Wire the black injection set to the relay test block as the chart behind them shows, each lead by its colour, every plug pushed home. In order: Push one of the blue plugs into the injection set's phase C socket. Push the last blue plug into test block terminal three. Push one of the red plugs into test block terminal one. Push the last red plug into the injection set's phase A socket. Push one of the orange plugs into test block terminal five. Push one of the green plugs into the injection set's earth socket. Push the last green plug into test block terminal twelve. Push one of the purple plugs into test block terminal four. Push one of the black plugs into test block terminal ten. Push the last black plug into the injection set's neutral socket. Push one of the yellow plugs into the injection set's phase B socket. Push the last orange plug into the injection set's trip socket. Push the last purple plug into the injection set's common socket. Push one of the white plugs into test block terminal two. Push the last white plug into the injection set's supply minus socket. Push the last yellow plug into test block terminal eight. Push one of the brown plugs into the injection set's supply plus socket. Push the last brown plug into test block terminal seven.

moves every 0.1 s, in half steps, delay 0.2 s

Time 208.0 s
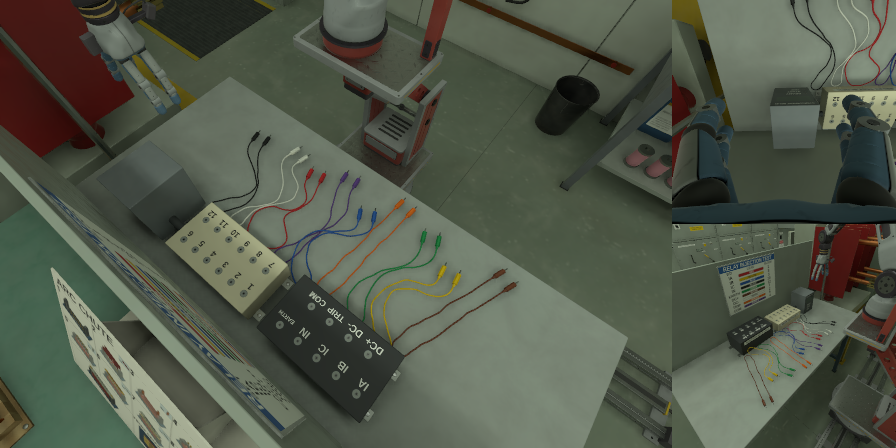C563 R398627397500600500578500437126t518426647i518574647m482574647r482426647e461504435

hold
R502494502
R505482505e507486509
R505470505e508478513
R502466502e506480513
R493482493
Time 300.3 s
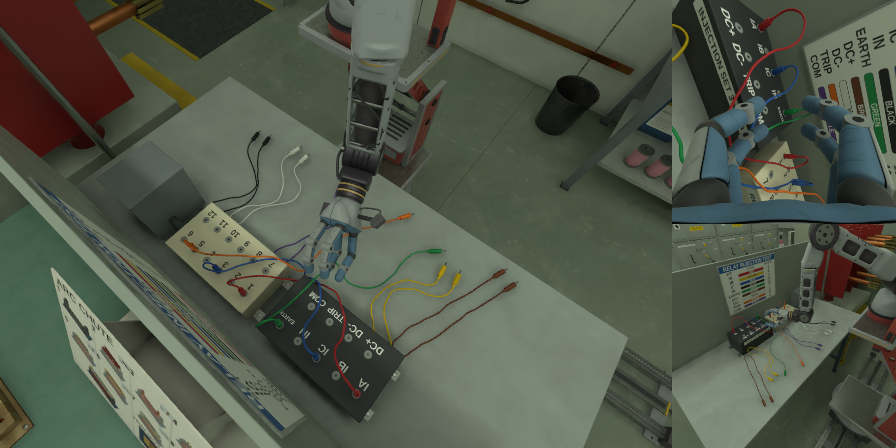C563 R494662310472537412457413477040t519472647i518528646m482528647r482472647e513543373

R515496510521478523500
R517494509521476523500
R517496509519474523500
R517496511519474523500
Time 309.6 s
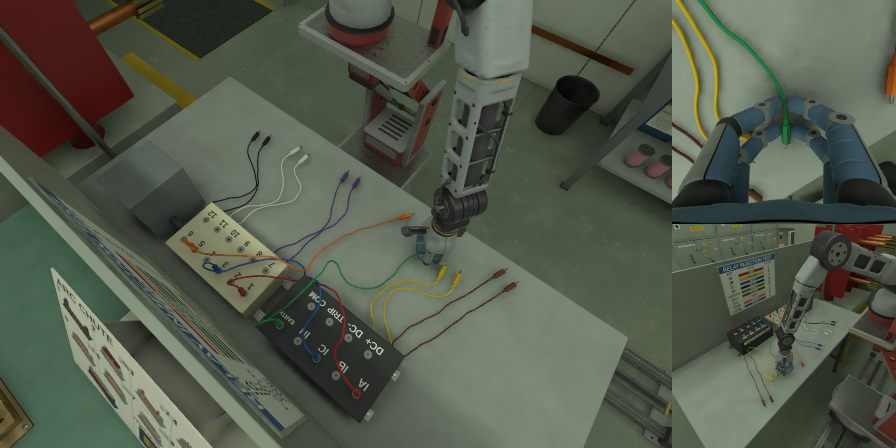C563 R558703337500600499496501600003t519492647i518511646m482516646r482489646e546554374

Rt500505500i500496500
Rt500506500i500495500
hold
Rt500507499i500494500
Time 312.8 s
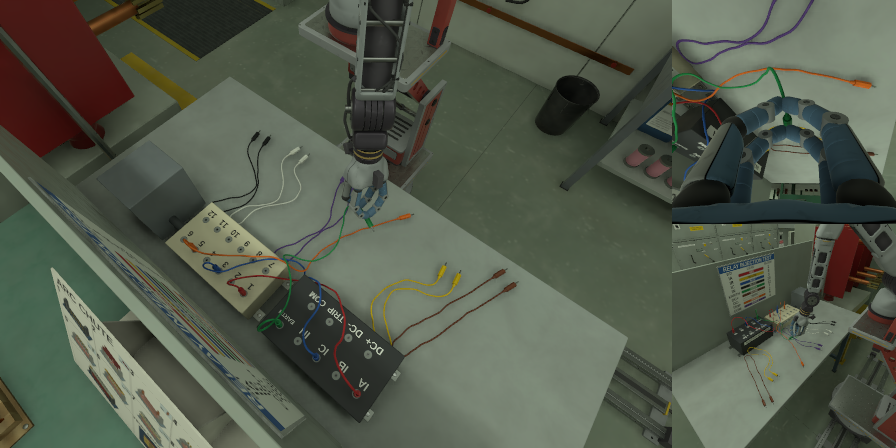C563 R513673352500596471589513543000t518494648i518504645m482507643r482497643e514520387

R462490511489536490500t501535475i500460468m500464473r500535472
R462488511489538490500t501536474i500459467m500463472r500536471
R460488508489538490500t501536473i500459466m500462471r500537470
R462490511487536490500i500458465r500537469
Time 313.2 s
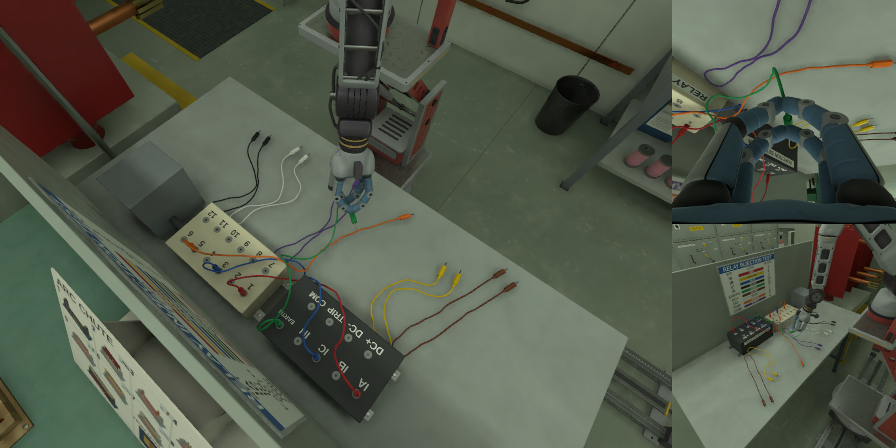C563 R504670354497593464599508514000t518494648i518504644m482507643r482498643e507517390

R462492511487536490500
R462492509487536490500t501537473
R463490507487536490500
R462492509488536488500
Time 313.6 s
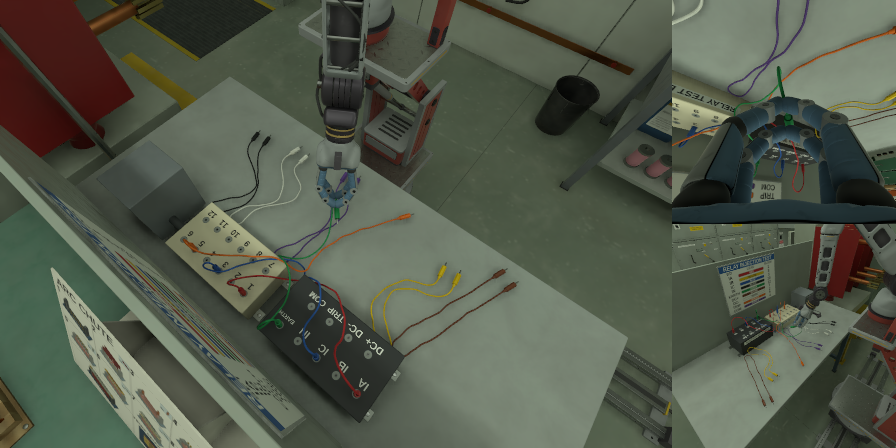C563 R496668356494590457599501487000t518494648i518504644m482507643r482498643e502517391

R464492509488534488500
R464492509488534488500
R464492509486534488500
R464492509486536488500
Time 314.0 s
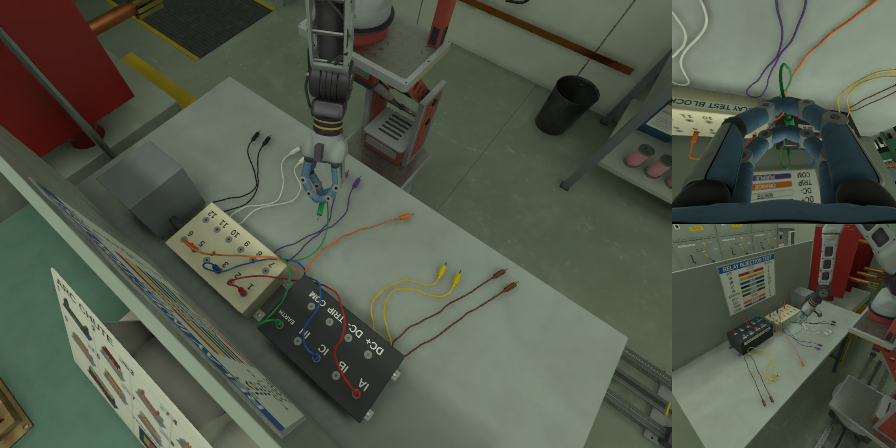C563 R488666357490587451592490463000t518494648i518504644m482507643r482498643e496517392

R465494507486534488500
R467494505486534488500
R465494507486534488500
R467494507484534487500
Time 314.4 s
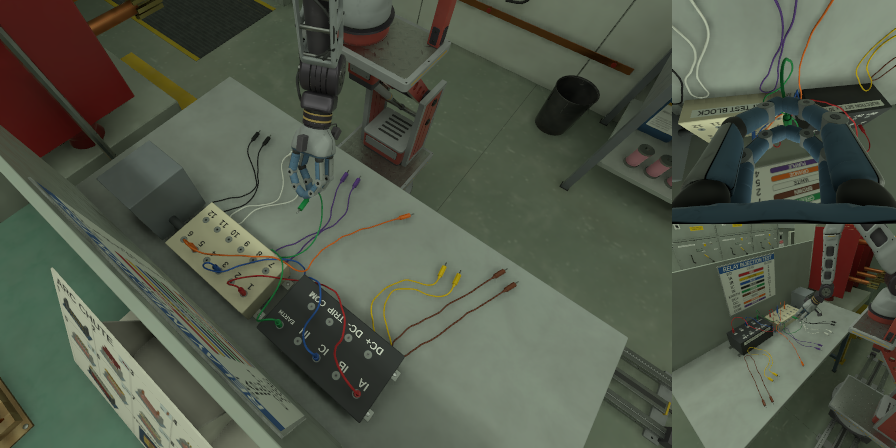C563 R481664358485583446579477443000t518494648i518504644m482507643r482498643e491517393

R465494507484534486500
R467496505482532485500
R467494505482532485500
R467496505482532485500
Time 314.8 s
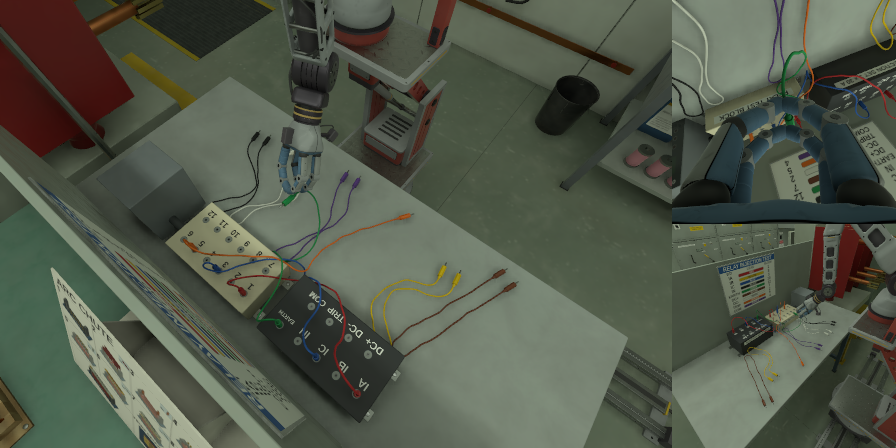C563 R474663359479578441560463430000t518494648i518504644m482507643r482498643e486519393

R467496505482532485500
R467496503482530485500
R467496501480530485500
R467498503480530485500
